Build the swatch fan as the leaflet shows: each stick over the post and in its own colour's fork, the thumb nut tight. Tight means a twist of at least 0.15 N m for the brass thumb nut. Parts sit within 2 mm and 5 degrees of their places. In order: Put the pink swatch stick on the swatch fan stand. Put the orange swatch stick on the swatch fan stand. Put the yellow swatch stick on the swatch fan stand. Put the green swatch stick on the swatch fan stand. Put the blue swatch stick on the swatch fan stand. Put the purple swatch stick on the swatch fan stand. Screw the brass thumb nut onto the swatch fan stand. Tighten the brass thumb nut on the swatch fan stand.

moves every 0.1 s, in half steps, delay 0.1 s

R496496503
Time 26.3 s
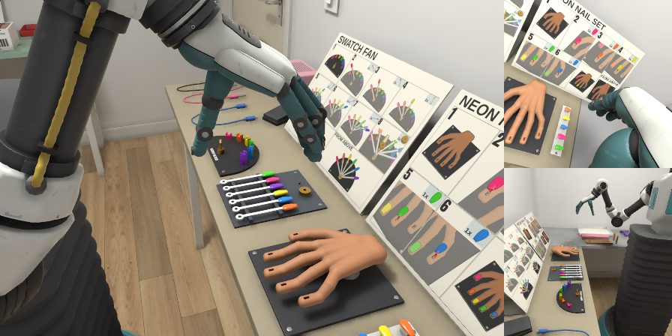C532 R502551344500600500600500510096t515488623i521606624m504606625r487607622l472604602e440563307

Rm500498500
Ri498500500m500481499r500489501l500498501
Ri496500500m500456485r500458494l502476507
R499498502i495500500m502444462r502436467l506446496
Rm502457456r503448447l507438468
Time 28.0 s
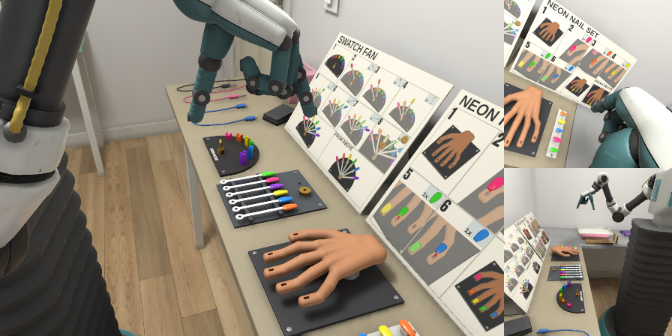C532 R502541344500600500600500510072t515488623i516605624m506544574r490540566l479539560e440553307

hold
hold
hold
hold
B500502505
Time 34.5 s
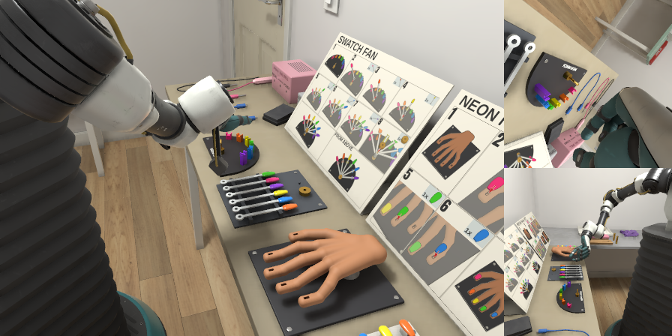C532 R495593442565537567424536554004t515533624i516560625m506544574r490540566l479539559e457522336

R521542474486554561500
R517538477486552561500
R514532482488550563500
R512524489488550563500
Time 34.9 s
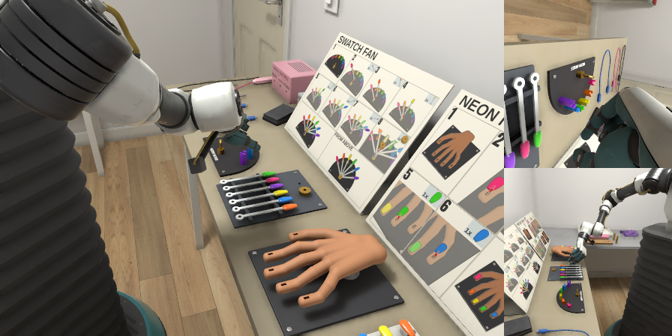C532 R500603435562569538438512578004t515533624i516560625m506544574r490540566l479539559e458523338

R507516494490548562500
R502504501493542555500
R501500504494532545500
R501518504496518526500
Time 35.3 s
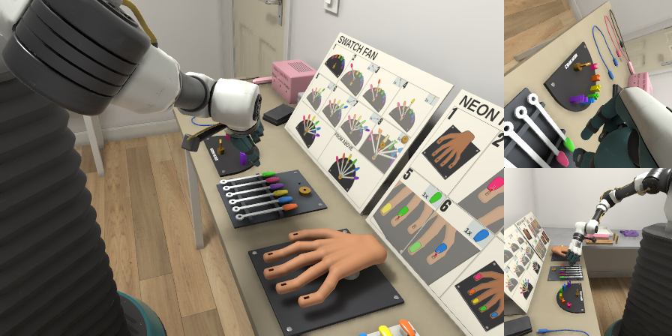C532 R500608433536592517464496593004t515533624i516560625m506544574r490540566l479539559e462523341

R499540502
R497546503
R497530503
R499514502
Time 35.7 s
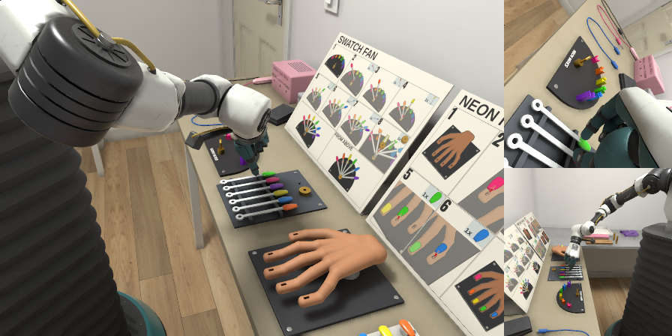C532 R500615433527595513472494596004t515533624i516560625m506544574r490540566l479539559e457534344

hold
hold
hold
hold
hold
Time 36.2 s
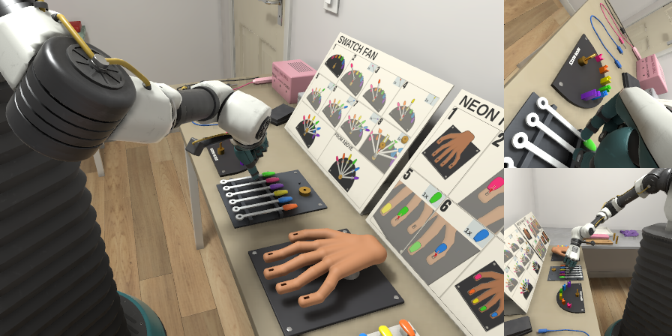C532 R500617433527595513472494596004t515533624i516560625m506544574r490540566l479539559e455538344

R497494503
hold
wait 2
R499500502
R499504502
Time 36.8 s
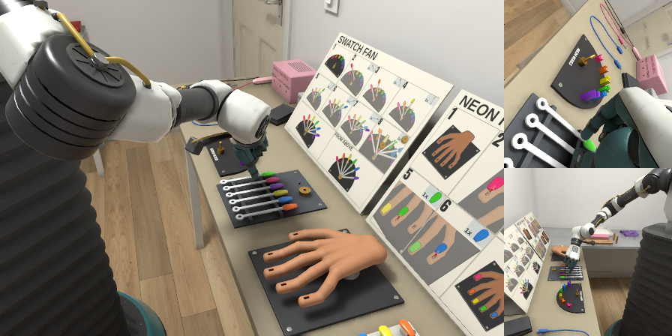C532 R500616433527595513472494596004t515533624i516560625m506544574r490540566l479539559e455537344

R499508502
R499510502
R499510502
R500508502
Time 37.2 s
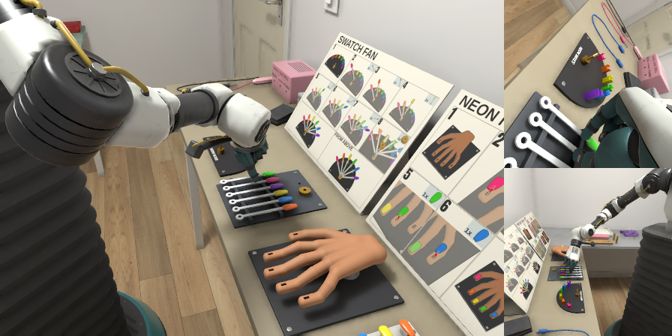C532 R500619433527595513472494596004t515533624i516560625m506544574r490540566l479539559e454540345

R500508502
R499510502
R497510503
R499508502
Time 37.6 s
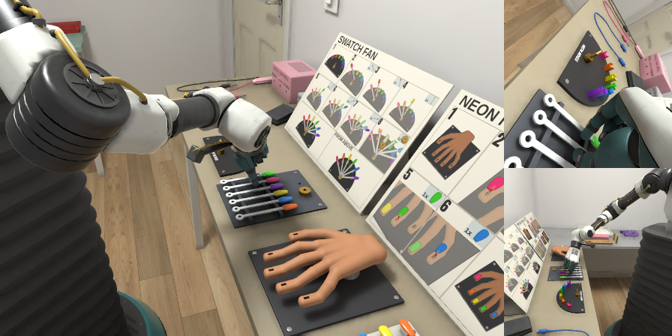C532 R500621433527595513472494596004t515533624i516560625m506544574r490540566l479539559e452542346

R499508502
R498510500
R498510500
R498510500
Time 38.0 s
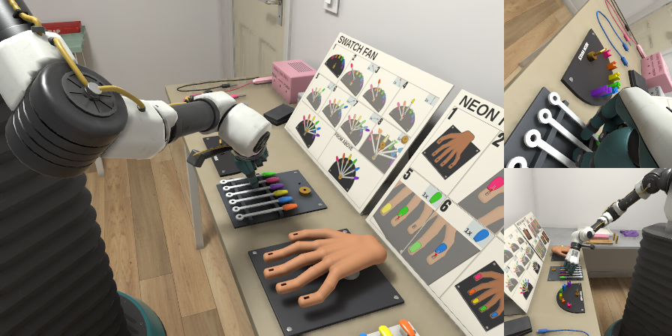C532 R500623433527595513472494596004t515533624i516560625m506544574r490540566l479539559e451545347

R499510502
R499510502
R498496500
R500496502
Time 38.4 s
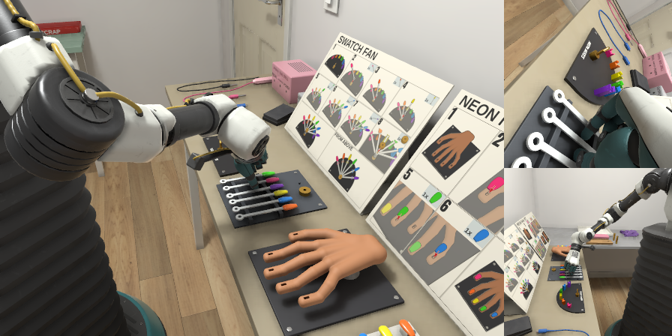C532 R500625433527595513472494596004t514533624i516560625m506544574r490540566l479539559e450547348

hold
hold
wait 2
R498496500
R498494500
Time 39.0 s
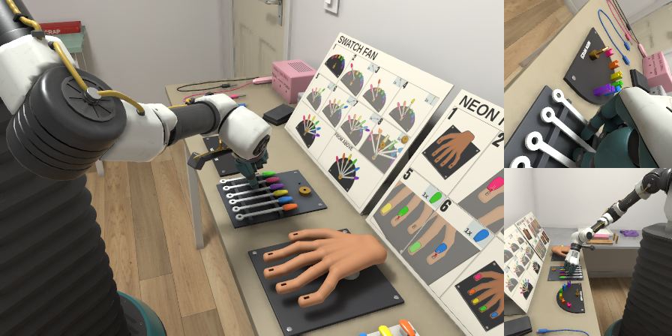C532 R500624433527595513472494596004t515533624i516560625m506544574r490540566l479539559e450546348

R498494500500502500500
hold
hold
hold
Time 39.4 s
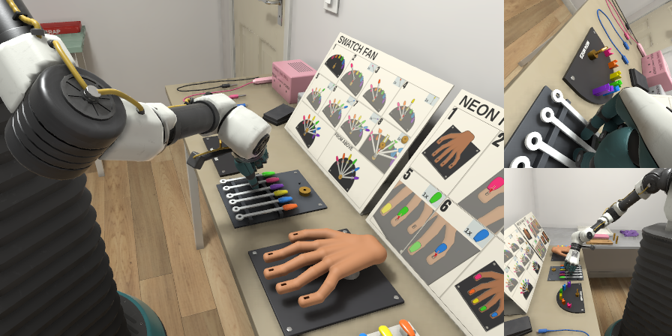C532 R500624433527595513473494596004t515533624i516560625m506544574r490540566l479539559e450546347

Rt499505500i500496500
hold
Rt500505500
Rt500505500i500496500
Rt500502499i500497499
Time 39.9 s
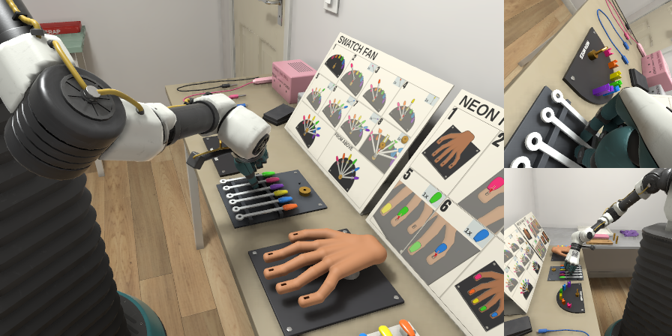C532 R500624433527595513473494596000t515537625i516557626m506544574r490540566l479539559e450546347

Rt501506498i501493498m500500497r500500498l500500498
Ri501493497r500500497
Rt501508498i501493498m500500497l500500497
Rm500500497r500500497
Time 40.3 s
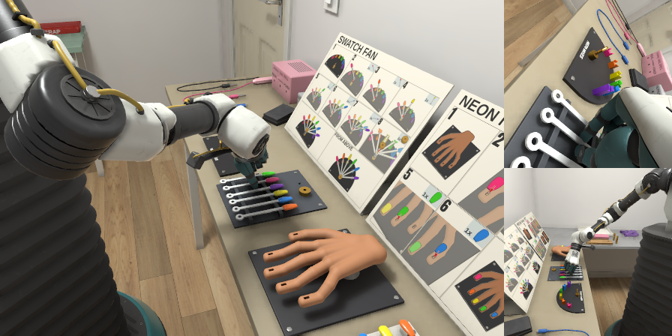C532 R500624433527595513473494596000t515538624i516556625m506544572r490540564l479539558e450546347

Rm500500497r500500497l501500498
Rm500500497l501501498
R499496502m500500497r500500497l500501498
R499482502
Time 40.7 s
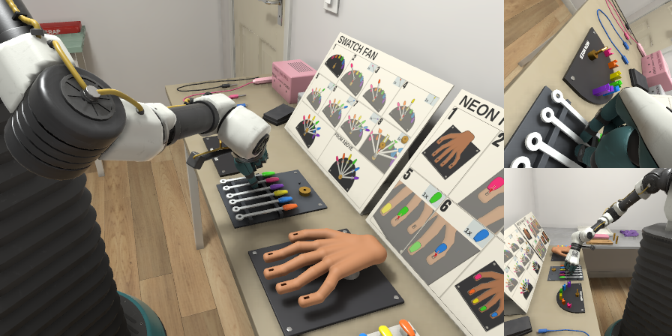C532 R500624433527595513473494596000t515538624i516556626m506544569r490540561l479540555e450546347

R499466504500498500500m500500497r500501498l500500498
R494448518500490500500
R486440536500480500500
R480450554500470500500i501492497m500501499r499501499l500501499
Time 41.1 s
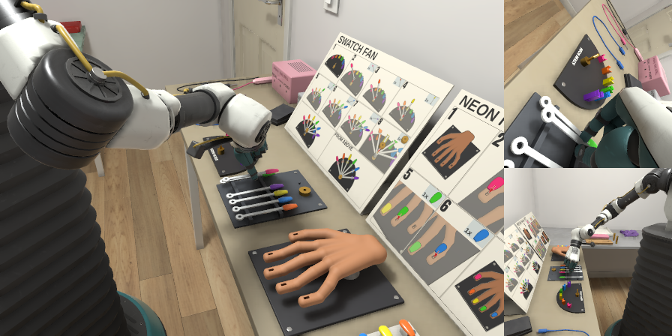C532 R500617435527595514469494595000t515538624i516556626m507544566r490541559l479540553e453541346

R479466565500464500500
R476484570500460502500
R476490570500460502500
R476494570500460500500
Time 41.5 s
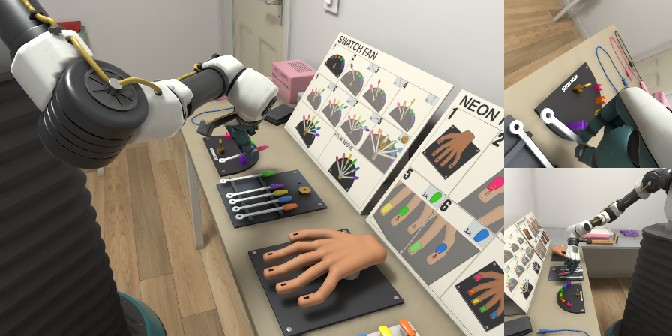C532 R496612447522595521447494585000t515538625i516555625m507545565r490542558l478541552e455546354

R478496569500460500500
R478498569500460500500
R476498570500462500500
R476498570500462500500
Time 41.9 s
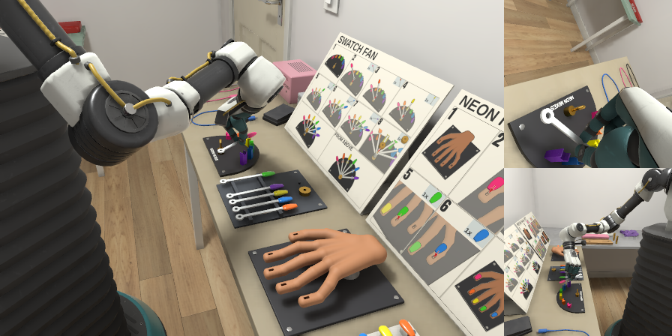C532 R491611461516595526426494567000t515538625i516555625m507545565r490542558l478541552e452558372

R475496568498460500500
R477496567498460500500
R477496567500462500500
R479500565500464500500
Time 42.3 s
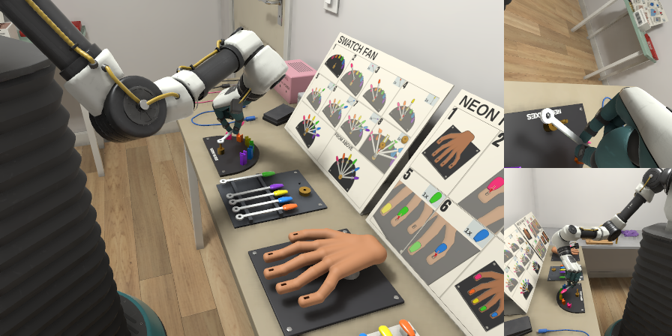C532 R487611475508595529411494545000t515538625i516555625m507545565r490542558l478541552e450563395

R479504559500466498500
R484510543500474498500
R490516525500486500500
R494512508500494500500
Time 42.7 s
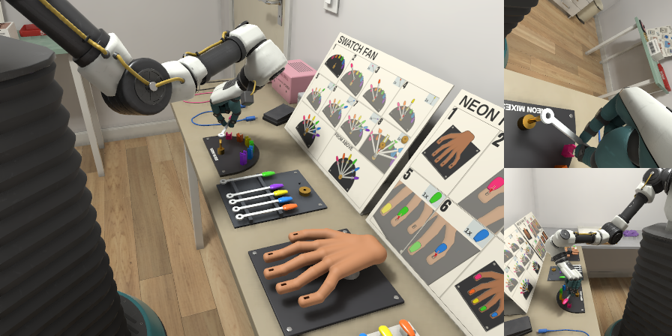C532 R483613485502595530403494525000t515538625i516555625m507545565r490542558l478541552e449561414

R496504501
hold
hold
hold
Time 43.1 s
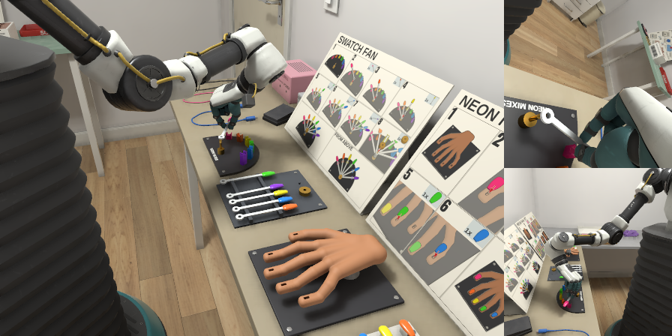C532 R483615486501595531403494524000t515538625i516555625m507545565r490542558l478541552e449561417

hold
R500496498500504500500
R501496496500506500500
R499498494
R496500499500502500500
R494502501i501494498
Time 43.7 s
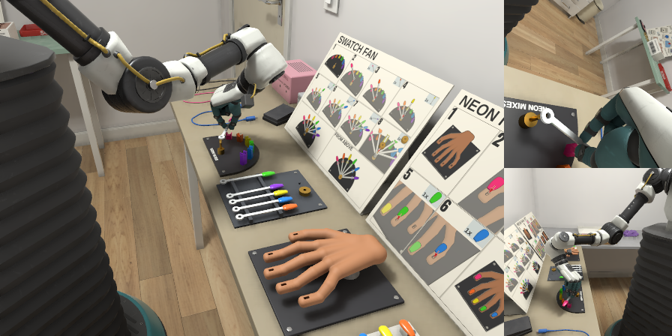C532 R483615486502595530404494526000t515538625i516555625m507545565r490542558l478541552e449561416

R495504503
R495506503
R495504503
R498502499
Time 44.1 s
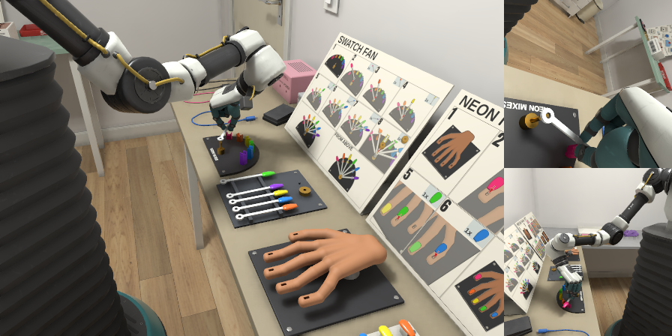C532 R483616486502595530404493527000t515538625i516556625m507545565r490542558l478541552e448561416

R501500496
R500502498
R496502501
hold
